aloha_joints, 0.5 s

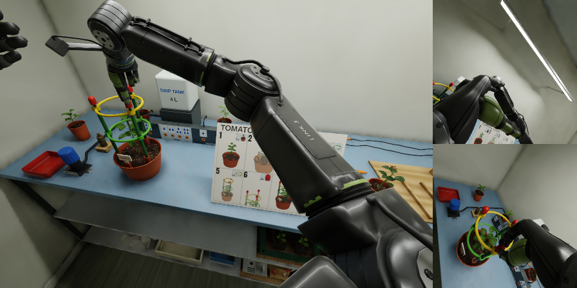R joints 103 12 -76 60 64 -82 45, 656 -54 1187, 5 1 -100, 100 2 5, 8, tips 15 36 123, 23 57 124, 6 60 125, -10 40 60, -21 39 54. L joints 53 17 1 116 92 -66 66, 401 76 1380, -33 -94 7, -90 29 -34, 96, tips 15 12 123, 21 -106 124, 4 -106 125, -13 -107 122, -28 -104 102. Torso joints 442. Base. Head -30 40. Camera 98 -42 1421, 66 -38 -64, -50 -87 0
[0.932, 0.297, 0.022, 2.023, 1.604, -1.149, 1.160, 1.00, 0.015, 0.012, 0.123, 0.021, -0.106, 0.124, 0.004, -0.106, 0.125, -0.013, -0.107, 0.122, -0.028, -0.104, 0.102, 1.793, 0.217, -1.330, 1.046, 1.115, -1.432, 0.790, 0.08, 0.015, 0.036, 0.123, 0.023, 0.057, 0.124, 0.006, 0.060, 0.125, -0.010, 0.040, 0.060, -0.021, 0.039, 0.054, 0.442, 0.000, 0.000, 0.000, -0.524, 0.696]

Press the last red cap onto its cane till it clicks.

[0.933, 0.295, 0.021, 2.014, 1.605, -1.150, 1.153, 1.00, 0.015, 0.012, 0.123, 0.021, -0.106, 0.124, 0.004, -0.106, 0.125, -0.013, -0.107, 0.122, -0.028, -0.104, 0.102, 1.764, 0.222, -1.336, 1.051, 1.101, -1.412, 0.794, 0.00, 0.017, 0.054, 0.116, 0.022, 0.050, 0.122, 0.005, 0.048, 0.119, -0.010, 0.041, 0.057, -0.021, 0.041, 0.052, 0.442, 0.000, 0.000, 0.000, -0.523, 0.696]
